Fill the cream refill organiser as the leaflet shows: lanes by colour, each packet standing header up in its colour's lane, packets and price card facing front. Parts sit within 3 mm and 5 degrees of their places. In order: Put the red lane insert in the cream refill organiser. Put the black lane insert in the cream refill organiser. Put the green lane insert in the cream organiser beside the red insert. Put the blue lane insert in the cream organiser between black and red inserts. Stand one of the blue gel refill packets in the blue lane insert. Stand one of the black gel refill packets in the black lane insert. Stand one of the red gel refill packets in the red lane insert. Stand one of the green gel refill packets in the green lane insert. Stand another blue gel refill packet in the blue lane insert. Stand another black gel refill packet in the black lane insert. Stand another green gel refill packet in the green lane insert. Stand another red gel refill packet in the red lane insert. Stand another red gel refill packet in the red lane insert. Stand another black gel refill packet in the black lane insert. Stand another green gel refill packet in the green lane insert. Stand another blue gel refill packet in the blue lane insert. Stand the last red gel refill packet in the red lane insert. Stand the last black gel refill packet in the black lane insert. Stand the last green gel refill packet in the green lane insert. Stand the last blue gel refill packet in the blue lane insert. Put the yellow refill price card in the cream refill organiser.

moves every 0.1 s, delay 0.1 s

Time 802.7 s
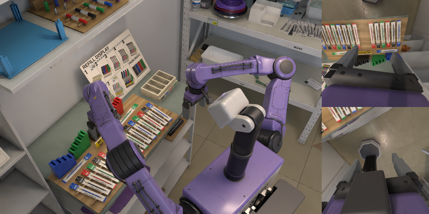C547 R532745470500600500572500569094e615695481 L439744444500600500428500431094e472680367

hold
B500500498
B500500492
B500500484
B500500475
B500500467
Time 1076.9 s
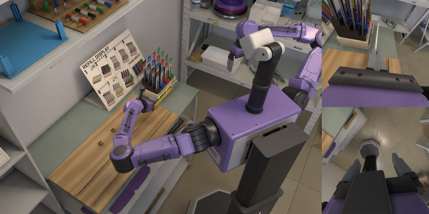C547 R592745545500600500590500543094e675695529 L490793538548549573583499445003e459751416

L517503542
L509503533
L501503521
L497501512
hold
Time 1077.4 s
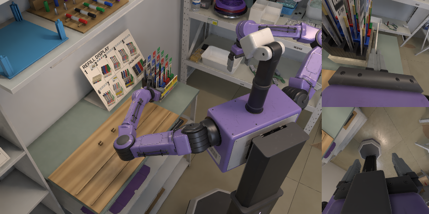C547 R593745545500600500590500543094e675695529 L497794556548549573584500445003e460758433

L498500502
hold
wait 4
L500500500
L499500501
L498501501499500500500
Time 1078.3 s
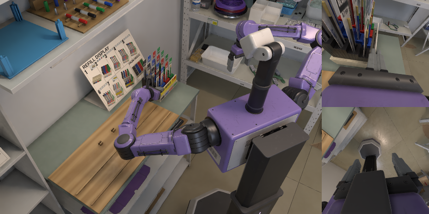C547 R593745545500600500590500543094e675695529 L496794557548549573584500445003e460758434

L498502501
L498504501
L498506502499500499500
L499507501e502506502
L500507501e502506501
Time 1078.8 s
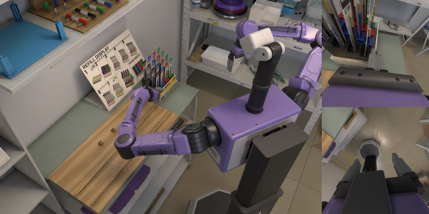C547 R593745545500600500590500543094e675695529 L495796558548549572584499445003e461759435

L500506500e501505500
L500504500
hold
hold
hold
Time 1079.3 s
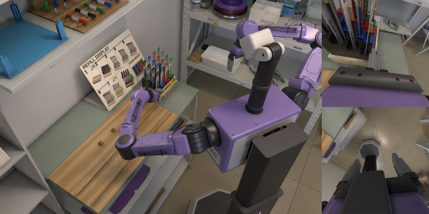C547 R593745545500600500590500543094e675695529 L495798558548550572584498445003e461761436

L500501500
L500501499500500501500
L501502499501500502500
L501502499502500502500
L501504499502500502500
L501504499501500502500
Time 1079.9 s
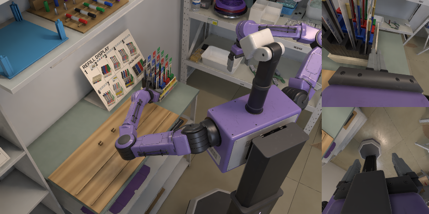C547 R593745545500600500590500543094e675695529 L495799558547550573584501445003e461761435

L501503499501500502500
L501502500501500501510
L501501500500501501506
hold
L499500500500500500500
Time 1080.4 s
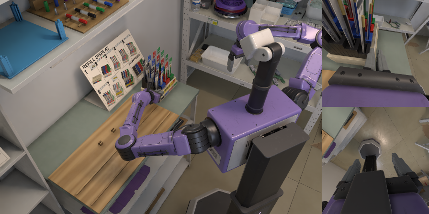C547 R593745544500600500590500543094e675695529 L495800558546550573583504445007e461761435

L500500500
hold
hold
hold
L500499500
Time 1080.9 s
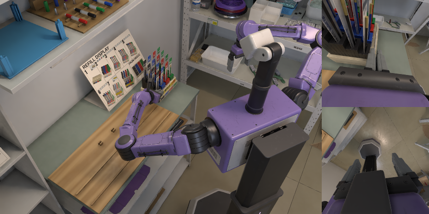C547 R593745544500600500590500543094e675695529 L495800558546550573584503445007e461761435

L499498499
L500494496
L501490492
L502485488
L503482484
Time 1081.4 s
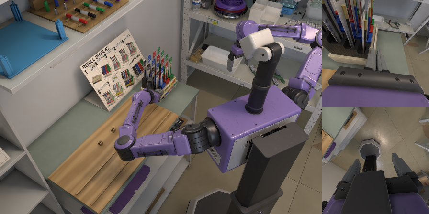C547 R593745545500600500590500543094e675695529 L496798556546550573584503445007e461760433

L507477479
L510474476
L513470475e497483476
L514470476e499486479
L514471479
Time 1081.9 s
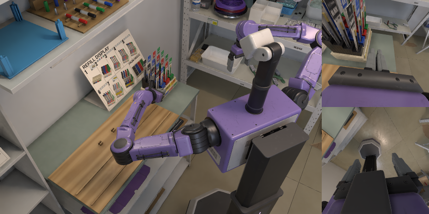C547 R593745545500600500590500543094e675695529 L499786546546550574584504445007e459752424

L513476482500501500540
L510483487500501500540
L506489492500500500522
L503494496
hold
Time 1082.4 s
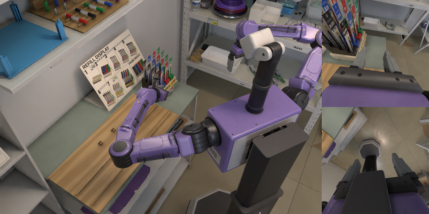C547 R593745545500600500590500543094e675695529 L504777539546550574584504445050e458747417

hold
hold
hold
hold
hold
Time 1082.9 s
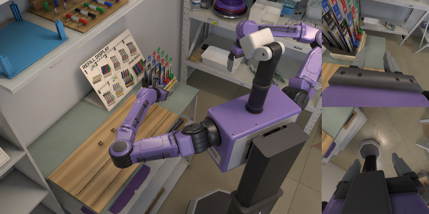C547 R593745545500600500590500543094e675695529 L504777539546550574584504445050e458746417

hold
hold
hold
hold
hold
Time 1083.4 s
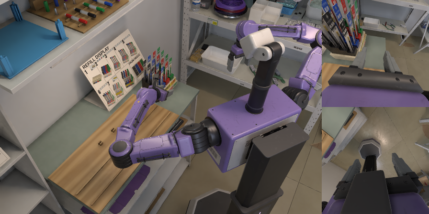C547 R593745545500600500590500543094e675695529 L504777539546550574584504445050e458746417

done
